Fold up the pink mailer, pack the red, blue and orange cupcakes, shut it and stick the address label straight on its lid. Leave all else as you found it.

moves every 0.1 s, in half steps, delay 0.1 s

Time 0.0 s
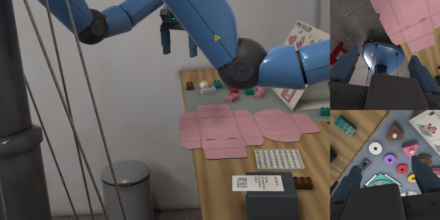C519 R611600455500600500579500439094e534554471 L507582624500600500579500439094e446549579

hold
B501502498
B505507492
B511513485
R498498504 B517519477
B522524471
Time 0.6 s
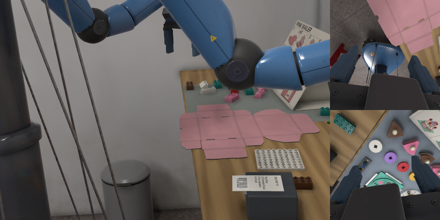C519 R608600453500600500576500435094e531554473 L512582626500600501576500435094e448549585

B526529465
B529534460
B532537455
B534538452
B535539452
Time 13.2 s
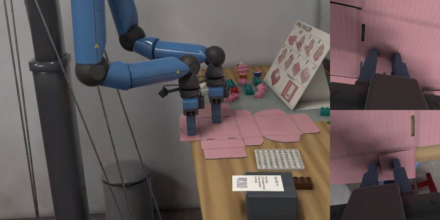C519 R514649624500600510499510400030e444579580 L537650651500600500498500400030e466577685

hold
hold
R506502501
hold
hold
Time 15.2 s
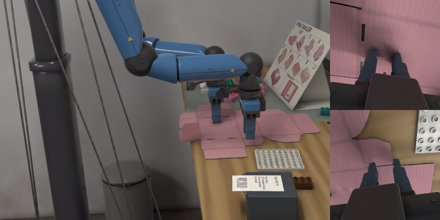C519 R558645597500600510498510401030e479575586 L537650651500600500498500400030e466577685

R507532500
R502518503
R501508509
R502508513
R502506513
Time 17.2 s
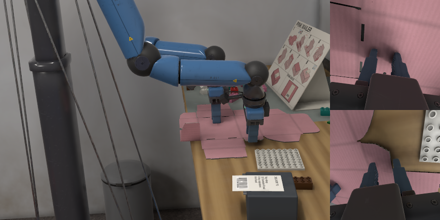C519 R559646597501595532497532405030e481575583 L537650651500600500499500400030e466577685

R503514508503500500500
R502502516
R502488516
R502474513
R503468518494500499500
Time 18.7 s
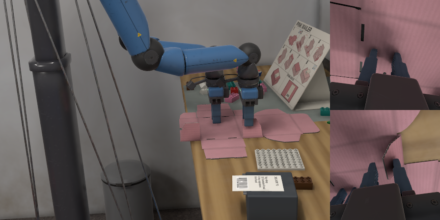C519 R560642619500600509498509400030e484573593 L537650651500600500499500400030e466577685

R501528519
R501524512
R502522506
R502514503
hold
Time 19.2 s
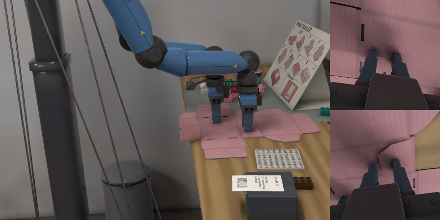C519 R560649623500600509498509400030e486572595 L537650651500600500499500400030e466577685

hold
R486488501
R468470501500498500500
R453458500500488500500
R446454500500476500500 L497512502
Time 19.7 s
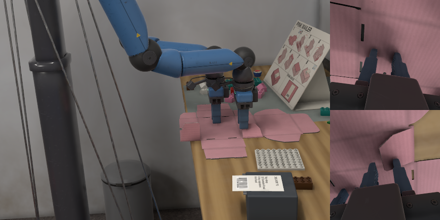C519 R555644624501600509499509400030e482574594 L537650651500600500499500400030e466577685

R454468499499458498500 L497492502
R469486495496442498500 L502468506
R478498494496436498500 L526444523497500500500
R482502496496434498500 L549438544494500499500
R482502496496434498500 L569454564493500500500
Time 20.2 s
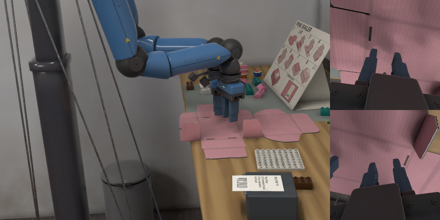C519 R546639622499600507546507411030e471577592 L541642655500600498499498400030e466578685

R482504496498434497500 L582474579491500501500
R482504496498434497500 L581488577491500501500
R484504495496434498500 L568498567493500500500
R482504496496434498500 L541518539
R482504496498436497540 L515534514
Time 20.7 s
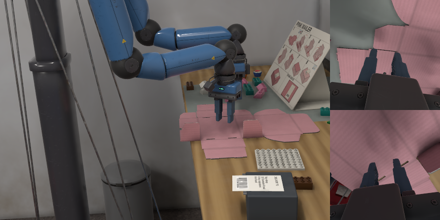C519 R541639621498600502590503456030e468578591 L560637674499600490499490400030e480574688

R483508497498442497540 L501524502
R486516498498450497540 L497506500
R491530501499468498540
R497534507499486498540
R500522507500496500528
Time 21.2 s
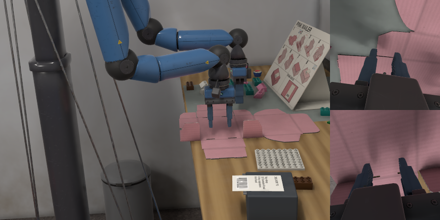C519 R537644621500600500600500498057e464578590 L561641674500600491499491400030e482573689

hold
R500500500500502500500 L500500500
hold
R499500498
hold
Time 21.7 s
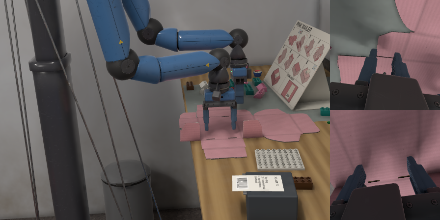C519 R537646622500600500600500499078e465578590 L561642674500600491499491400030e482573689

hold
hold
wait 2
R497498500
hold
hold
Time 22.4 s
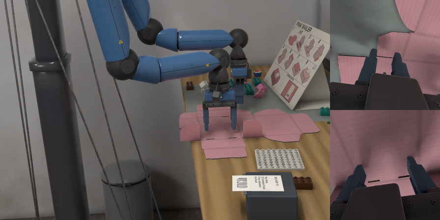C519 R537646622500600500600500498078e464578590 L561642674500600491499491400030e482573689

hold
R498512501 L500518500
R498524501 L501536502
R498524501 L501538502
R499516498 L501530502499500498500
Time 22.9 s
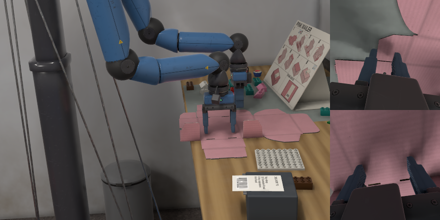C519 R537650622500600500600500498078e465578590 L561647675499600491499491400030e483573689

R496514498 L500522500
R495518496 L499514498
L500508493
L501506487
L499506486
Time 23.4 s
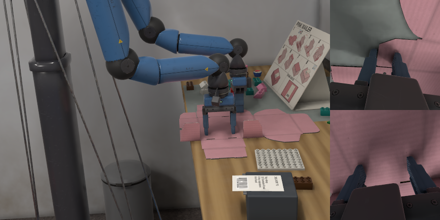C519 R537650622500600500600500498078e465578590 L561650674500600491499491400031e484572688

L499504486
R494518499 L501496487
L501488487
L499480486
L498476484
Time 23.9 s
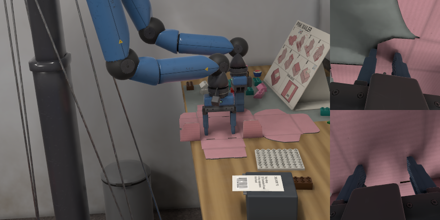C519 R537650622500600500600500498078e465578590 L561649674500600492499492400032e484572688

L498474480
L498474477
L497476472
L498482474494500502500
L499492491484500502500
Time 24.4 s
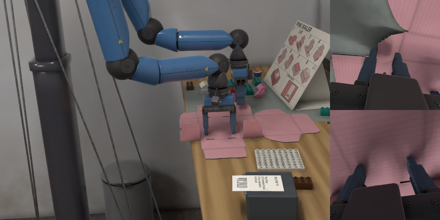C519 R537650622500600500600500498078e465578590 L561641670501600492499492400031e483573687

L499506513472500503500
L499528526467500502500
L503540528468500501500
L501538519478500501500
L502526506490500500500
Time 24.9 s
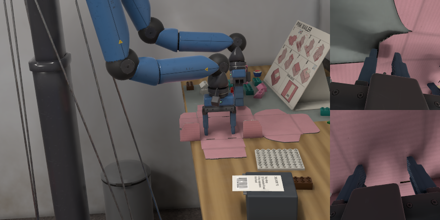C519 R537650622500600500600500498078e465578590 L561646675499595468499468405030e483573692

L501514494
L502502486
L501488484
L501474484
L501468482504500499500
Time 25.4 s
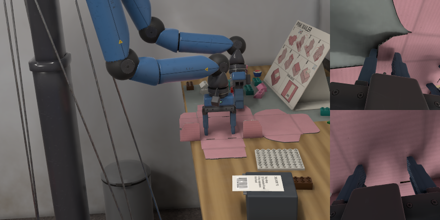C519 R537650622500600500600500498078e465578590 L561647672500594466499466406030e484572692

L501468474512500499500
L502474469520500500500
L501482464524500500500
L501490457526500501500
L502498452523500501500
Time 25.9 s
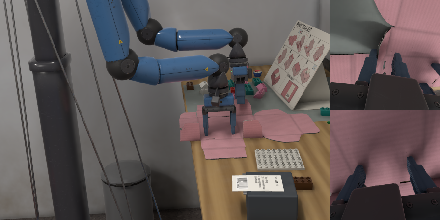C519 R537650622500600500600500498078e465578590 L560639664500598482499482402030e482573688

L502504452513500501500
L501510454
L502518459500500500500
L501526464
L500528473
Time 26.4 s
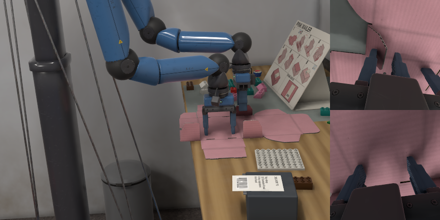C519 R537650622500600500600500498078e465578590 L561642652500600491499491400030e485571681

L501528482
L502526489
L501522494
L500514497
hold
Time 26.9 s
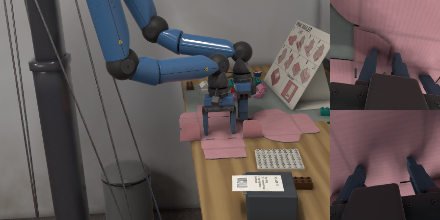C519 R537650622500600500600500498078e465578590 L560648648500600490499490400030e487570679

hold
L485486503
L466470507
L447458516500502500500
L432456525
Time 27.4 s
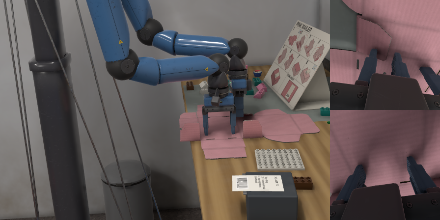C519 R537650622500600500600500498078e465578590 L555644649500600490499490400030e483572681

L422472542
L421490558
L421500565
L421502565
L421502565
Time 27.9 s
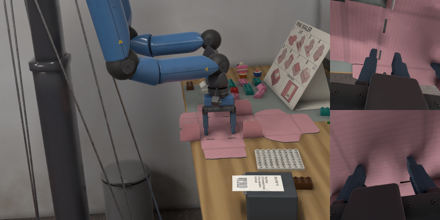C519 R537650622500600500600500498078e465578590 L534639663501600490498490401030e459579689

L423506561
L437524546
L455544530
L473550514
L485546503
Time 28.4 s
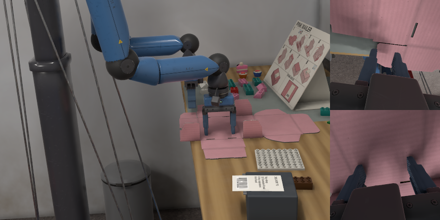C519 R537650622500600500600500498078e465578590 L516645675500600490498490401030e439579694

L493532500
L499518498
L503508493
L502506489
L502504486
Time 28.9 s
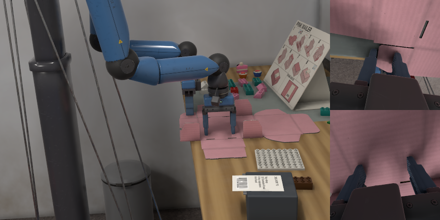C519 R537650622500600500600500498078e465578590 L515650675500600491498491400031e437578695

L502502486
L503496488
L503488488
L503478488
L504474485
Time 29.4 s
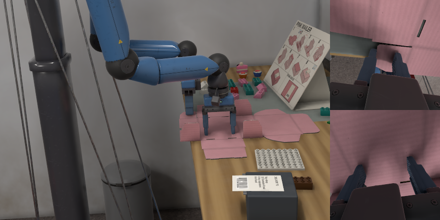C519 R537650622500600500600500498078e465578590 L514648674500600492498492400032e437578695

L506474481
L505472476
L504474472
L506480474493502500500
L504490492483502500500
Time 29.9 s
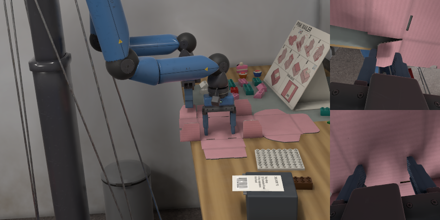C519 R537650622500600500600500498078e465578590 L514641671500600492498492400032e437578695

L505504514471500501500
L506526525466500500500
L504540526468500501500
L502538516480500500500
L502528506490500500500
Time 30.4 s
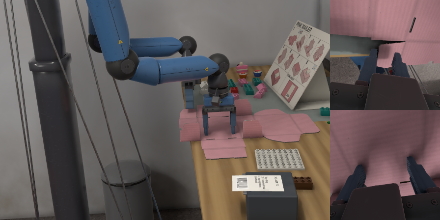C519 R537650622500600500600500498078e465578590 L515646675499595468498468405030e436578692

L501514494
L502502486
L501488484
L502474486
L501466482506500501500
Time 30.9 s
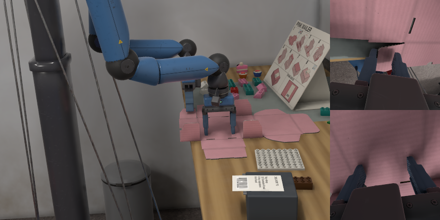C519 R537650622500600500600500498078e465578590 L515647673500594466498466406030e437578692

L501468474513500501500
L500474470520502500500
L501482464524500500500
L501490457524500500500
L502498452522500499500
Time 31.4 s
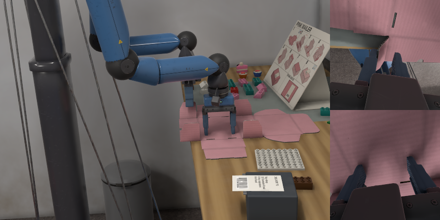C519 R537650622500600500600500498078e465578590 L514639665500598482498482402030e437578695

L502504452513500501500
L500510456
L501518460
L501526464
L503528473
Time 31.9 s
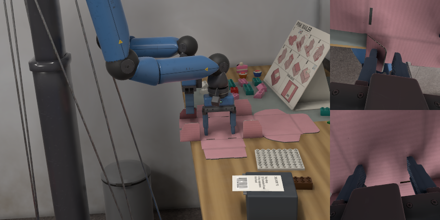C519 R537650622500600500600500498078e465578590 L514642652500600491498491400030e444579695

L501526482
L502524489
L503522493
L500514497
hold
